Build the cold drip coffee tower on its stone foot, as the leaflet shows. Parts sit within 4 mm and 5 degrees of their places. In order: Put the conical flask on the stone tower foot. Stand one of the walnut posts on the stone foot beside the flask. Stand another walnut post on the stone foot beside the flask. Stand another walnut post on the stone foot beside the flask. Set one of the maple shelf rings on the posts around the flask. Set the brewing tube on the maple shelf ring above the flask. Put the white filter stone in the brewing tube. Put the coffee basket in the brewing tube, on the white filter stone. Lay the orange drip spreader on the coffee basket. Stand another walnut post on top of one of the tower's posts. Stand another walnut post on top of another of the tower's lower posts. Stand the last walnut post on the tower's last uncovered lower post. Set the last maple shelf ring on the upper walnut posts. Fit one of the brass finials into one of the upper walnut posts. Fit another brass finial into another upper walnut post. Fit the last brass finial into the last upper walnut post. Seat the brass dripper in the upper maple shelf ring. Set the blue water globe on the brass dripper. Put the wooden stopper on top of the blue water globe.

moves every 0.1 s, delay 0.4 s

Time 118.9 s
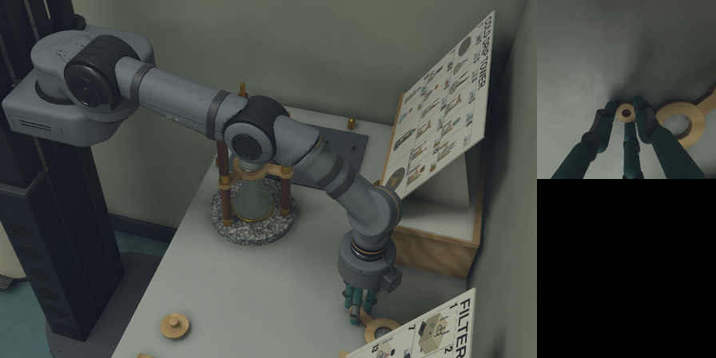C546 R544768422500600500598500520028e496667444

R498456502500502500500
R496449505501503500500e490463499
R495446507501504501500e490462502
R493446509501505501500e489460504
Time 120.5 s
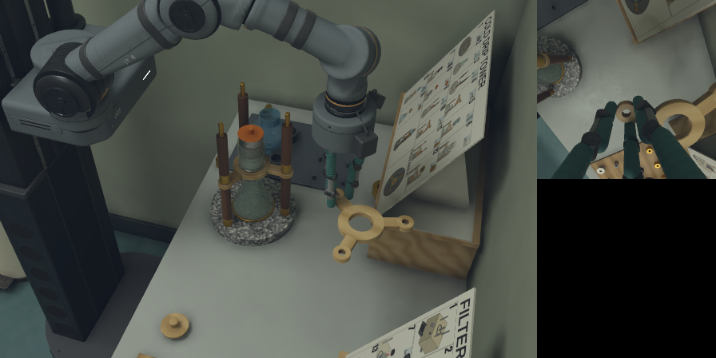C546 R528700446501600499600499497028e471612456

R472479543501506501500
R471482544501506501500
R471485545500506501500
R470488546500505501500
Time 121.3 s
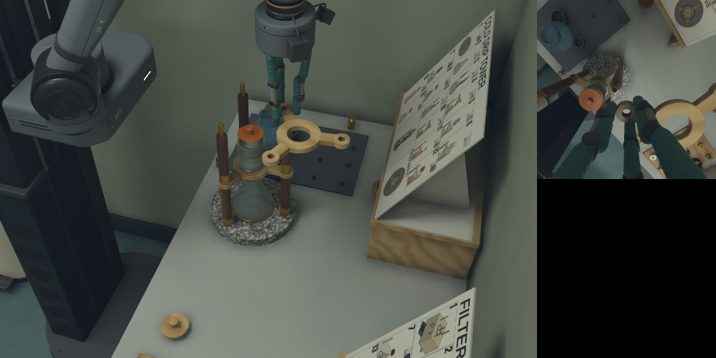C546 R503681484501600499598499478028e447596471

R476508537
R483512526501502501500
R491512513
R498509503
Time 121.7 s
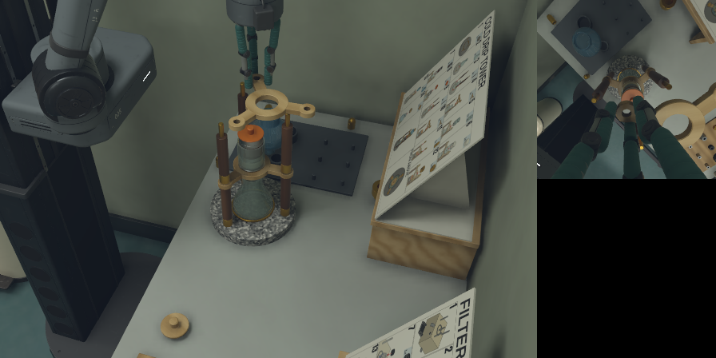C546 R492680501501600499596499473028e440593476

R500505500
hold
hold
hold
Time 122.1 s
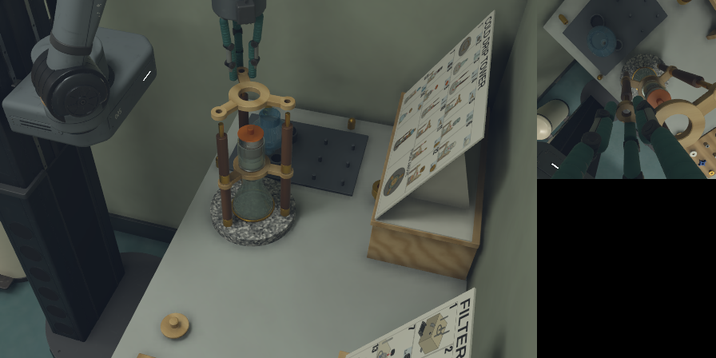C546 R487685508500600500596500471028e439593479

R501501500
R501503500499499500500
R500505500
R500506500500499500500
R500505500
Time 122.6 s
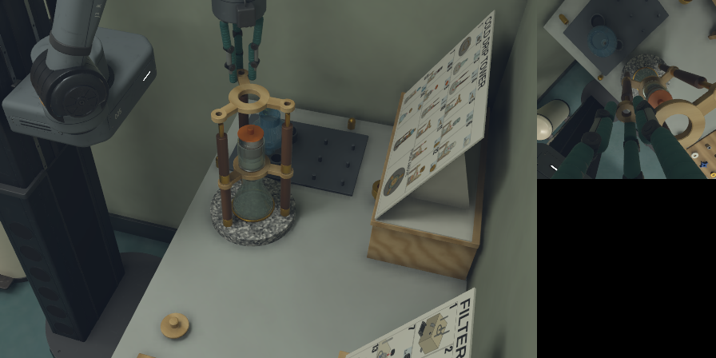C546 R487686508500600500596500471028e439593479

R500505499
R500506500
R500506500
R500505500
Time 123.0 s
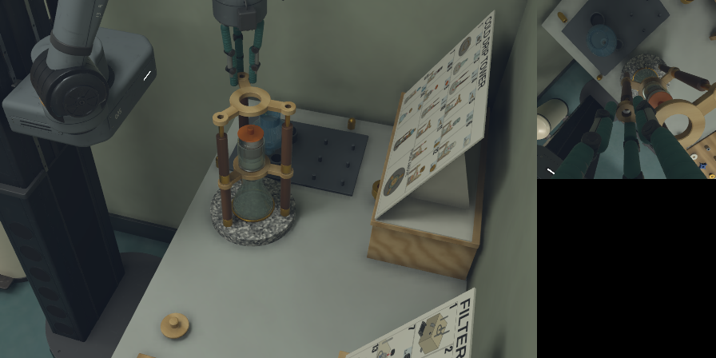C546 R488688508500600500596500472028e440594479

R499505500
R500505500
R500505500
R500506500
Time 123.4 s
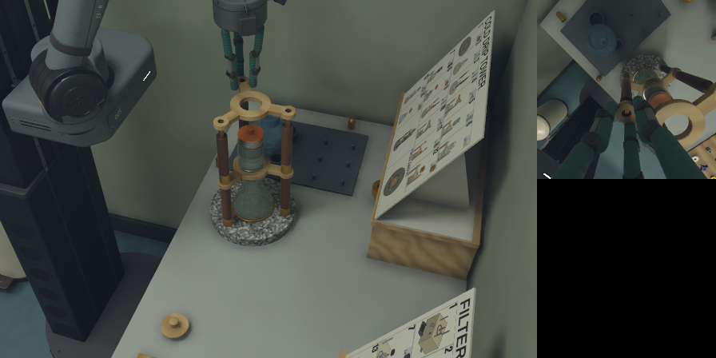C546 R488691508500600500596500472028e441594480

R500506500
R500505500
R500505500e499504502
R500506500
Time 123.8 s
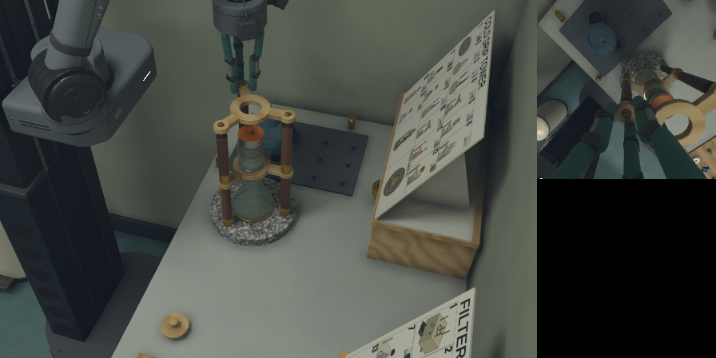C546 R487693508500600500596500472028e442595480

R499505500
hold
hold
hold
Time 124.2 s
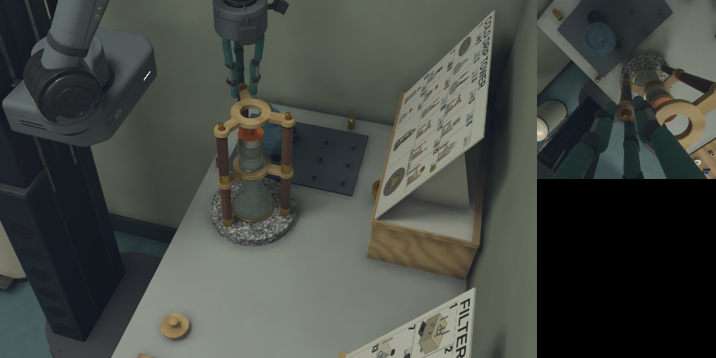C546 R487696508500600500596500472028e442596481

R500500500500500500511
hold
hold
hold
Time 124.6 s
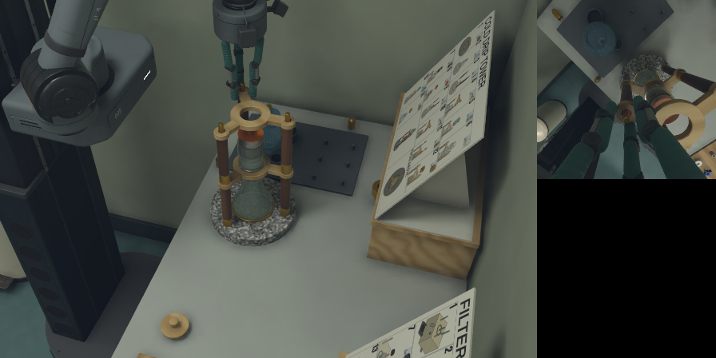C546 R487696508500600500596500472028e442596481

hold
hold
R500485500
R499472501
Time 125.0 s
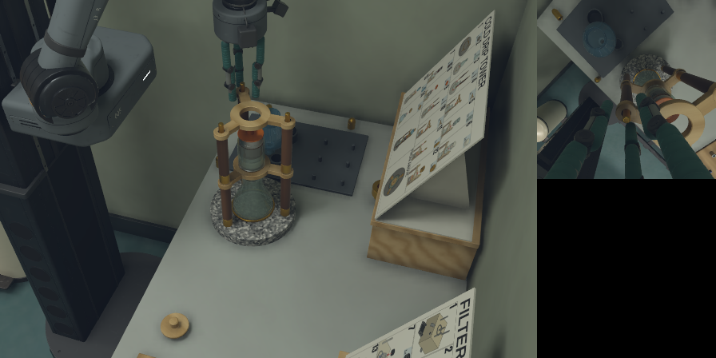C546 R487696508500600500596500472039e442596481

R496470505500498500500
R491477511500495500500
R484494520500491500500
R478512527499487500500
R477527527499484501500
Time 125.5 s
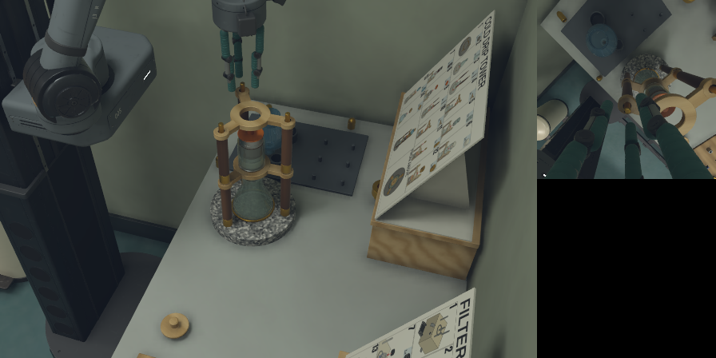C546 R486686510500600500597500474039e439594480

R482535522500482501500
R486539516501482500500
R489539512501482500500
R492538510501482500500
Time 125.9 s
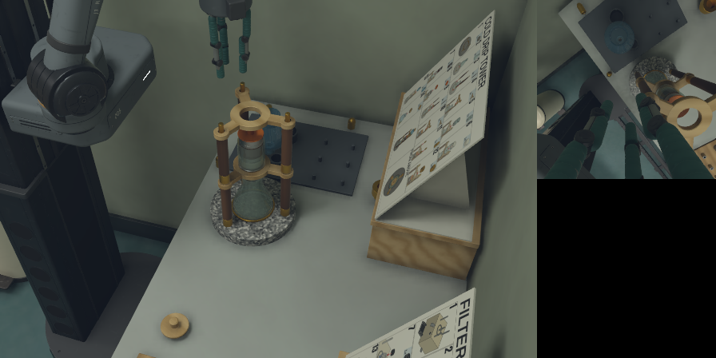C546 R478691519500600499600500491039e438594484

R494538508501482500500
R495539507501482500500e517510519
R495540505501482500500
R497541505501482500500
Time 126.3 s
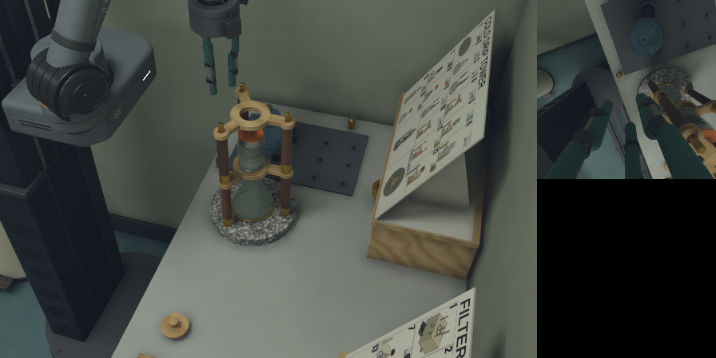C546 R473710526500600499598500522039e441598492

R497542504501482500500
R497546503501482499500
R498549502500483499500
R499547501500486500500
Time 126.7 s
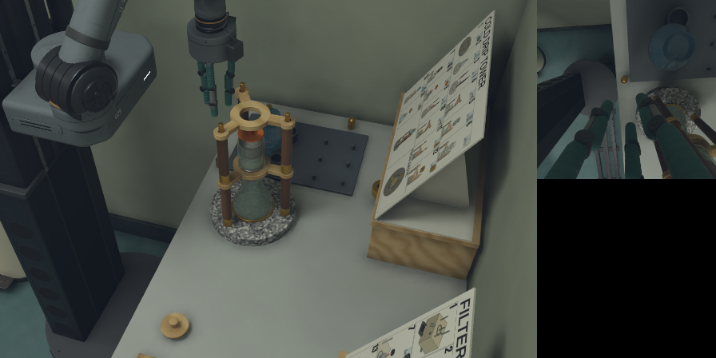C546 R471728528500600500588501548039e448604501

R500541501501489500500
R500526500501494499500
R500512500
R500504500
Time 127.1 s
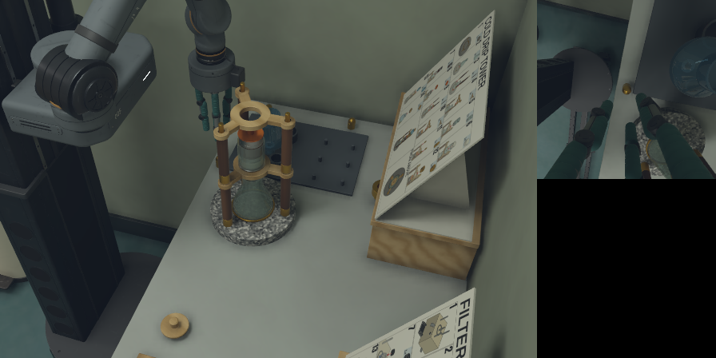C546 R470746529500600499576501565039e456617512

hold
hold
hold
R500507500500500500490
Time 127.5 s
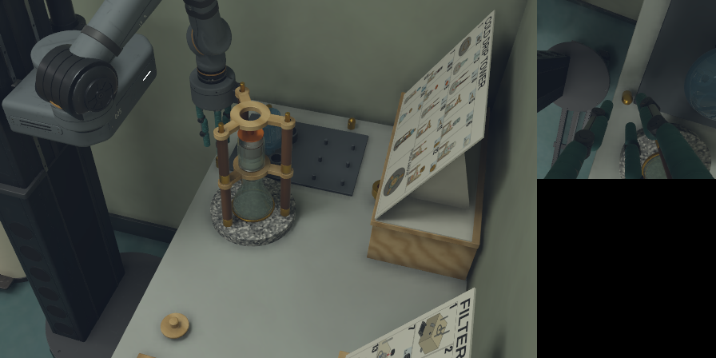C546 R470753529500600500572500569039e458623514

R501516501
R501522501
R501523501
R500520500
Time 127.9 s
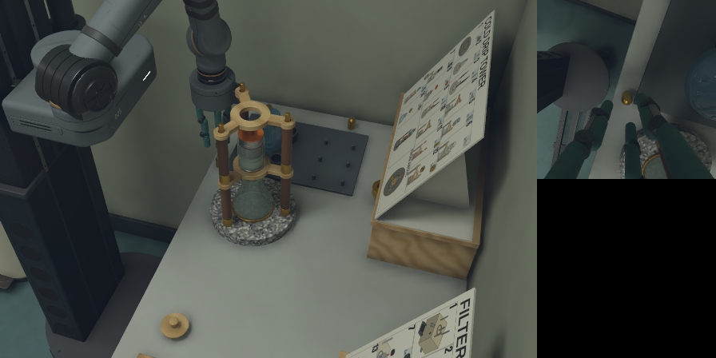C546 R470756529500600500572500569038e458624515

R500514500
R500507500
R500502500
hold
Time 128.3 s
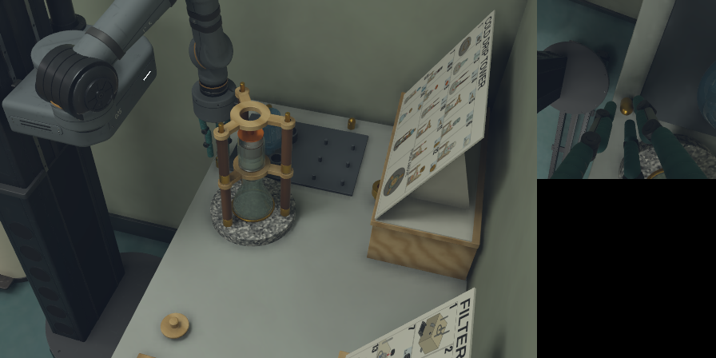C546 R471765529500600499572500569029e461633518

hold
R500500500500500500485
hold
hold
hold
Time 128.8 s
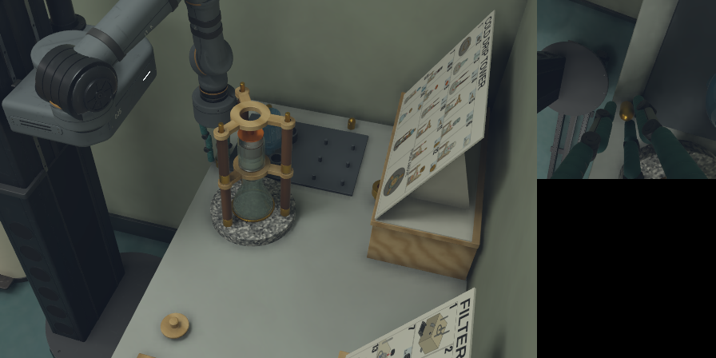C546 R471766529500600500572500569029e461634518

hold
hold
R500492500500500500493
R500478500500500500504
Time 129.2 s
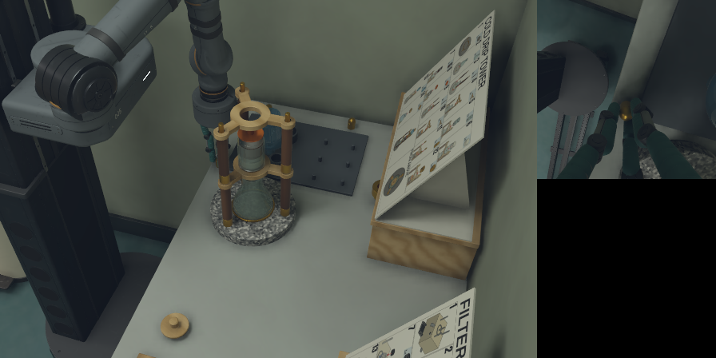C546 R471766529500600500572500569019e461634519

R500464500
R500454500
R501449500
R502448499
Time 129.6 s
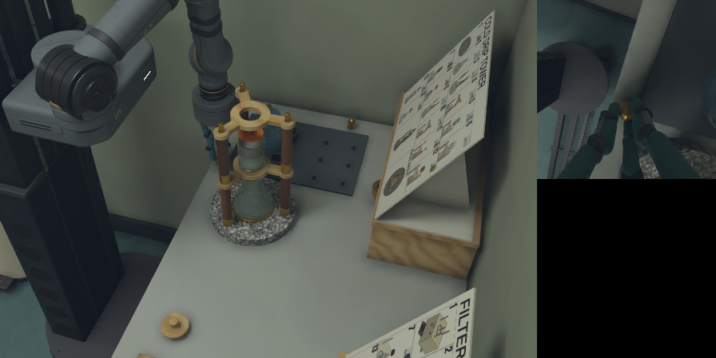C546 R471759529501600500572500569019e460630517

R503448498
R504447498
R506447497
R508448496
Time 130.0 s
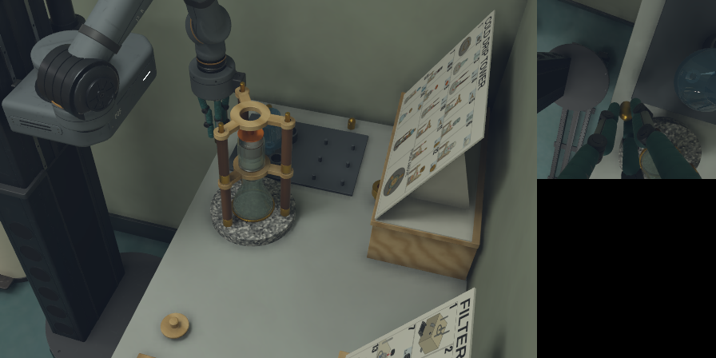C546 R471740529501600500572499569019e454613509

R510449494
R512450491
R515451488
R518452485
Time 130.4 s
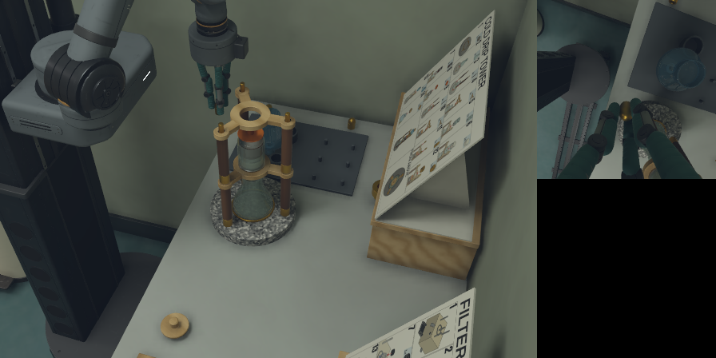C546 R474714528501600500572499569019e448599497

R521456481
R524460476
R526465471
R528470467
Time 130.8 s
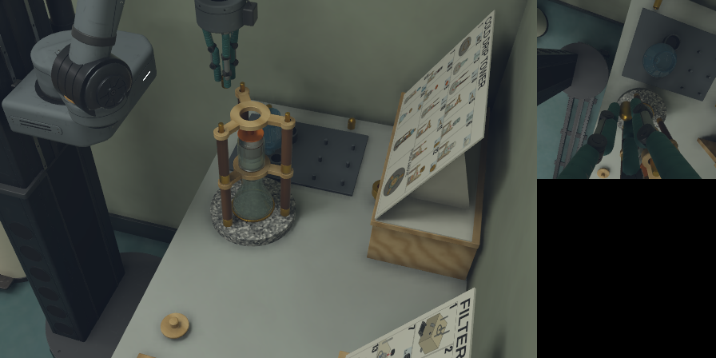C546 R480696523501600500572499569019e443592486

R530477464
R532484460
R533492458
R532499457
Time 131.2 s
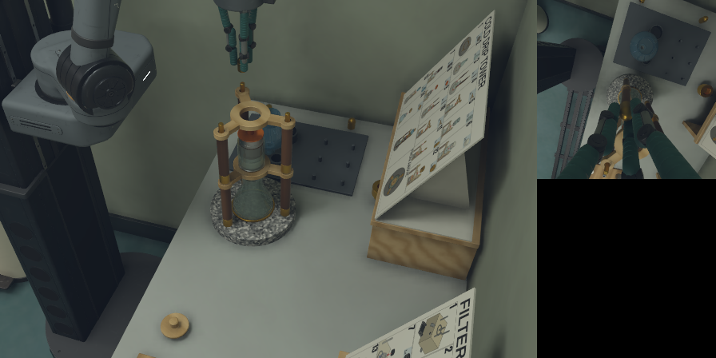C546 R490680511500600501572499569019e442590480

R527508462
R521516470
R513518482
R505514493
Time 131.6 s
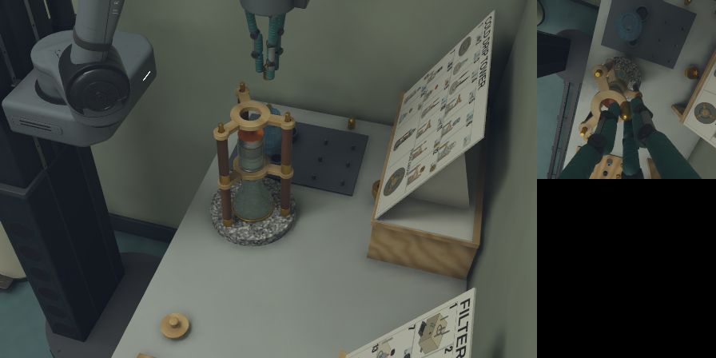C546 R504676493500600500572500569019e449592476

R500508499
hold
hold
hold
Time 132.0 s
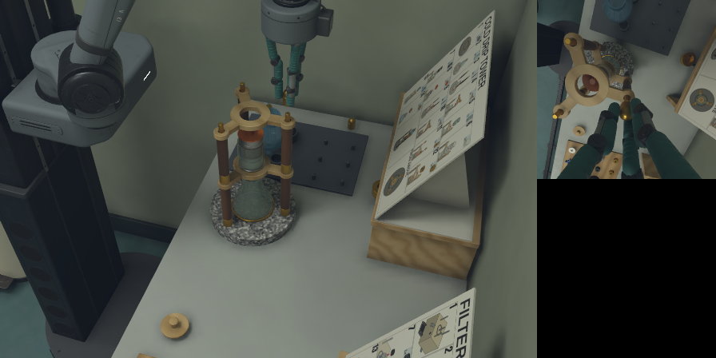C546 R510683484500600500572500569019e454594474

hold
R500501500
R500503500501500501500
R500505500
R501506499
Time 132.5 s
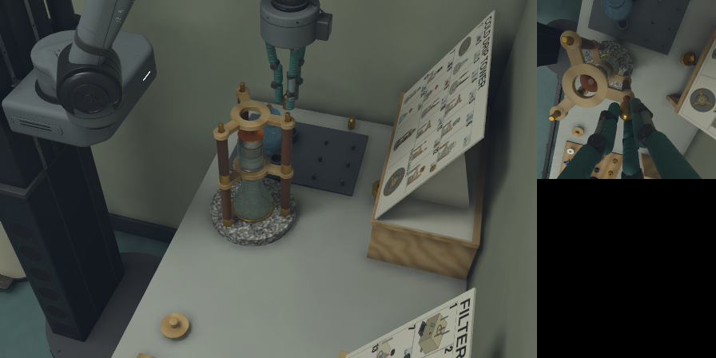C546 R510683484500600500572500569019e453594474

R500506500
R500505500e501505498
R500505500
R499506500
